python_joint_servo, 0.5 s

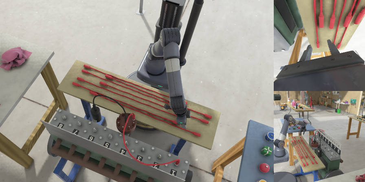R joints -29 33 77 22 66 98, 460 312 106, -8 34 -94, -97 -23 0, 55. Torso joints 375. Base. Camera 1100 217 1419, -47 -15 -87, -37 93 4
arm.servo_j([-0.512, 0.568, 1.336, 0.377, 1.160, 1.716])
arm.gripper.move(0.055)
torso.move(0.375)
base.move(0.000, 0.000, 0.000)

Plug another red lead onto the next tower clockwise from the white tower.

arm.servo_j([-0.491, 0.626, 1.461, 0.843, 0.916, 1.518])
